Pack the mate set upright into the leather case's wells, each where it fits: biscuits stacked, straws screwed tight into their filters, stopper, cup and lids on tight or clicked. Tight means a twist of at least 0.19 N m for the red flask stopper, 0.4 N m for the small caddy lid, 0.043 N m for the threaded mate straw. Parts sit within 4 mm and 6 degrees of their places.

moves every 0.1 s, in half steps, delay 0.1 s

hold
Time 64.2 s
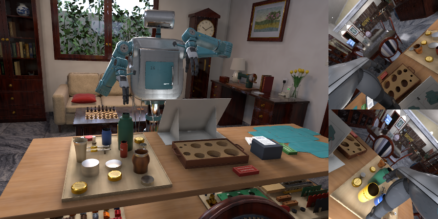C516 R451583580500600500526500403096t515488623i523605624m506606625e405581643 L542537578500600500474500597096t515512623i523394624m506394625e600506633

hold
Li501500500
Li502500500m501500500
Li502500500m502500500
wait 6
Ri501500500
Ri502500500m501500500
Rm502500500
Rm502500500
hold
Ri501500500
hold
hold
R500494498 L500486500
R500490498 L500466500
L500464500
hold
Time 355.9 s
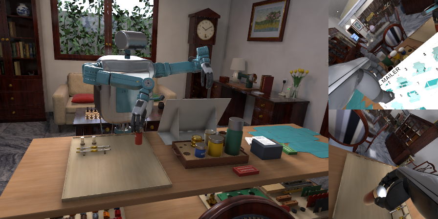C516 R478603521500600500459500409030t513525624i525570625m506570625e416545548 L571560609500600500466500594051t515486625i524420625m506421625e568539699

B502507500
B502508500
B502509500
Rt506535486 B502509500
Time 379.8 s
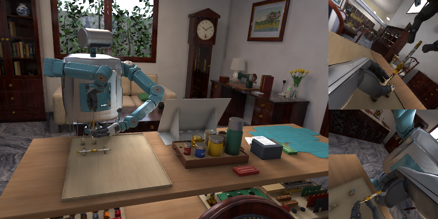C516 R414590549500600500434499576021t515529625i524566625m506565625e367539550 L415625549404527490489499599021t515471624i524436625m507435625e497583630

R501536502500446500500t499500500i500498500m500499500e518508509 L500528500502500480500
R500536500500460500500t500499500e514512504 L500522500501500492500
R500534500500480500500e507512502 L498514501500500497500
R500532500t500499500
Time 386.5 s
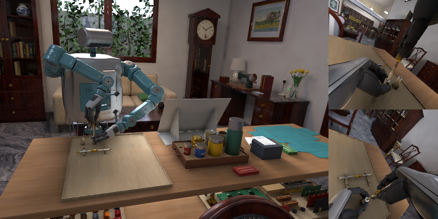C516 R414606549501600499432500427001t514539624i525558626m505552624e367525554 L415632549410542490489500599010t515466624i524441625m507440625e496584630

R500502503501570502500t503509497i498492497m500499500
R500502503501536502500t501502500i500499500m500499500
R500502503503512500500t500499500i500501500m500501500
Rt500499500i500501500m500502500
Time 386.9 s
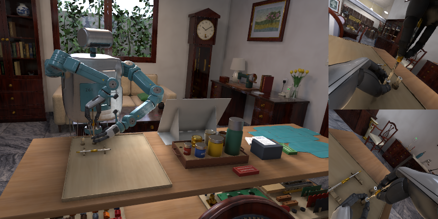C516 R414606549500600499408500461002t514538624i525558626m505552624e372531555 L415632549410542490489500599010t515466624i524441625m507440625e496584630

R500502503t500498500i500502500m500503500
Rt500498500i500502500m500504500
R500500503501500502500t501493500i500506500m500510501
Ri499505499
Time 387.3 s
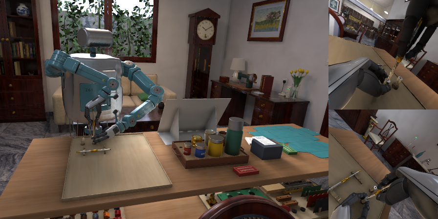C516 R414607550500600500408500461008t514535625i525561626m505556624e372531555 L415632549410542490489500599010t515466624i524441625m507440625e496584630

Ri499502500m501506501
hold
hold
R499500498
R500500497500490500500
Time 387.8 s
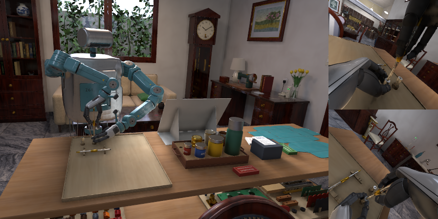C516 R414606550500600500408500461019t515530624i524564626m506563625e373531555 L415632549410542490489500599010t515466624i524441625m507440625e496584630

R500500497500462500500i500500499e493480501
R500498500500434500500
R498498501500410500500
R498500501500396500500e447482479
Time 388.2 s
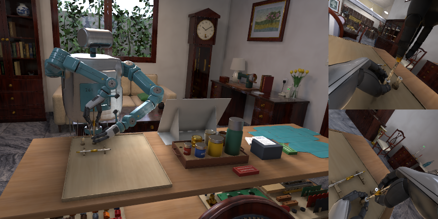C516 R414606549500600500420500439019t515530624i524564625m506563625e371528555 L415632549410542490489500599010t515466624i524441625m507440625e496584630

R498500501502390499500e432496470
R500500500502388499500e417510465
R500500500500390500500
R500502500500390500500 Lt502486496m499508497
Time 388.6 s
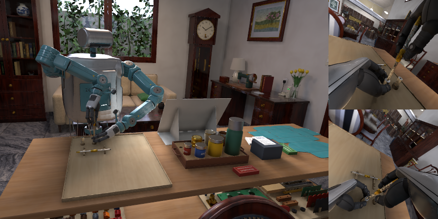C516 R414606549500600500486500401019t515530624i524564625m506563625e357526549 L415632549410542490489500599010t515466624i524441625m507440625e496584630

R500500500502390499500
R499500498502388499500e394498491
R499500498502388499500
R499498498502398499500e430490506
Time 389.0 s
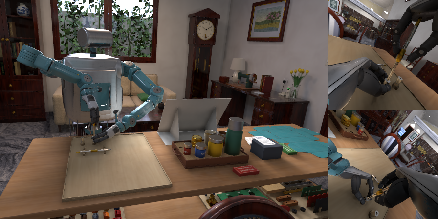C516 R414607550499600500561501421019t515530624i524564625m506563625e337526546 L415632549410542490489500599010t515466624i524441625m506440625e496584630

R499500498502420499500
R500500497502438499500e488476510
R500500497502446499500
R500500497500450500500
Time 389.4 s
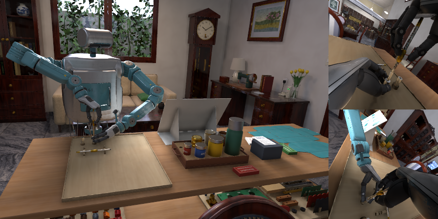C516 R414607550499600500596501470019t515530624i524564625m506563625e327523547 L415632549410542490489500599010t515466624i524441625m506440625e496584630

R502498496499452498500e500500500
R502500496499454498500e479550484
R500500497500456500500
R497500500500456500500e475582482
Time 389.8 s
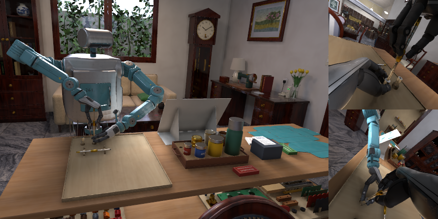C516 R414606549500600500600500505019t515530624i524564625m506563625e327524547 L415632549410542490489500599010t515466624i524441625m506440625e496584630

R501500502500448500500e488590482
R499502498500428500500e507594484
R499502498500406500500
R500500500500392500500
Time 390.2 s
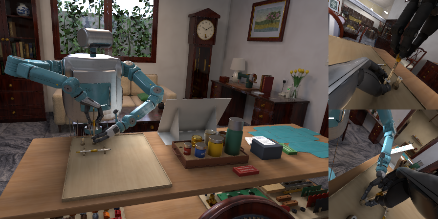C516 R414606549499600500591501542019t515530624i524564625m506563625e324541543 L415632549410542490489500599010t515466624i524441625m506441625e496584630

R503500500500388500500e596530497
R503500500500388500500
R503500500500388500500
R501502502498388501500e610494521 Lt500486495i499507498
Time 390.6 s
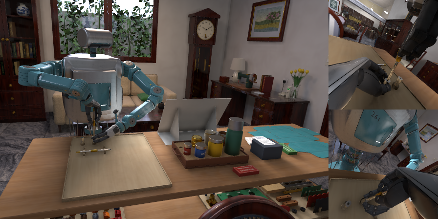C516 R414606549500600501535499594019t515530624i524564625m506563625e341550542 L415632549410542490489500599010t516466624i524441625m506441625e496584630

R500502500496390501500
R502500499496402501500e584484527
R502500499497422503500
R500498497497454503500
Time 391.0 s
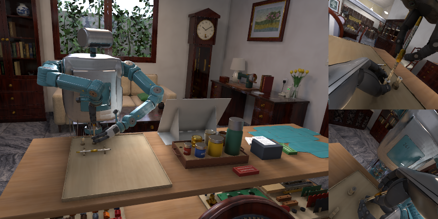C516 R414606550501600501460499592019t515529624i524564625m506563625e361549547 L415632549410542490489500599010t515466624i524441625m506441625e496584630

hold
hold
hold
hold
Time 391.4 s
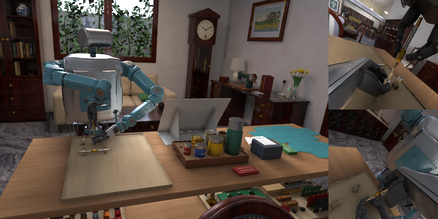C516 R414606549500600501443499582019t515529624i524564625m506563625e365549549 L415632549410542490489500599010t515466624i524441625m506441625e496584630

R504502499
R506502498t500503500i500498500m500498500
R505500496t500505500i500496500m500496500
Rt500505500m500495500
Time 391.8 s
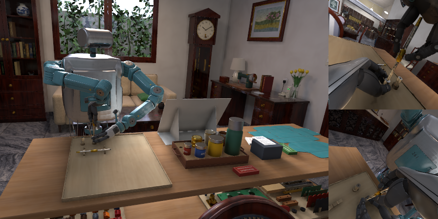C516 R414606549500600500443500582018t515530624i524564625m506563625e366549549 L415632549410542490489500599010t515466624i524441625m506441625e496584630

R500500500t500505500i500496500m500495500
Rt500505500i500496500m500495500
Rt500505500i500496500m500495500
Rt500500499i500499500m500498500
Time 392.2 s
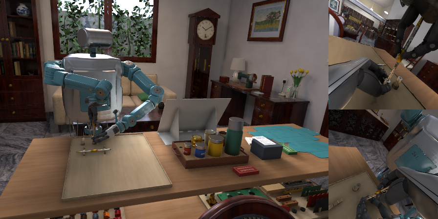C516 R415606549500600500443500582008t515536625i524559625m506557625e366549549 L415632549410542490489500599010t515466624i524441625m506441625e496584630

Rt500506498i499499499m500499499
Rt501511496i499496499m500497498
Rt501515495i498494498m499495497
hold
